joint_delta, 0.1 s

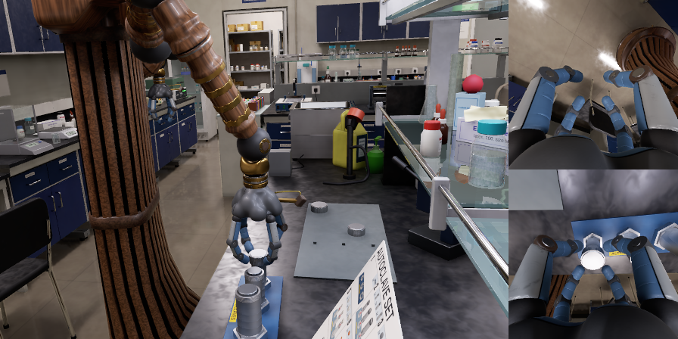R joints 83 108 -147 122 73 -34 -171, 350 -567 110, -1 0 -100, -86 -50 0, 59, tips 0 -40 179, 39 0 178, 0 39 178, -40 0 179. L joints -8 -57 96 132 68 -115 108, -56 635 284, 0 0 -100, 90 -43 0, 60, tips 0 40 179, 39 0 178, 0 -39 178, -39 0 178. Torso joints 515. Base. Camera 307 -1538 606, 4 96 -27, 100 -6 -4

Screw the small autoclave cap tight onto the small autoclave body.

R509492510498500489496494t500505500i496500501m500496501r505500500 L501500499500499501499499t500500500i500500500m500500500r500500500 B500500500
